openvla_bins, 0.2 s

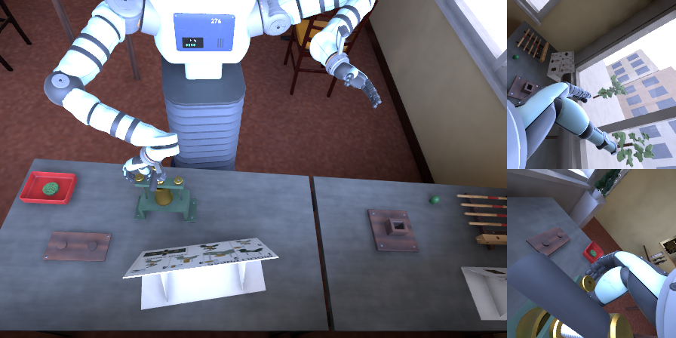R -371 28 954, -13 54 83, -99 -8 -11, 31, tips 13 17 105, 20 61 105, 5 61 105. L 276 -193 743, -9 72 -69, -87 -40 -30, 81, tips 13 10 103, 18 -89 104, 3 -89 105. Base. Camera 1094, 13 -54 -83

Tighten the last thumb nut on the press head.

128 127 128 136 93 76 98 128 128 128 128 128 128 128 128 128 128 128 128 128 128 128 255 128 128 128 128 128 128 128 128 128 128 128 128
